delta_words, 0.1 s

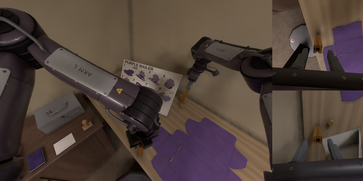R 361 465 501, 0 100 0, -65 0 -76, 48. L 23 463 141, 0 100 0, 92 0 38, 48. Base. Head 3 46. Camera 642, 0 72 70, 100 0 0

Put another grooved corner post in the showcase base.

R down 34 near 1 tipaway 0 L down 27 tipaway 0 B500500500 E501500
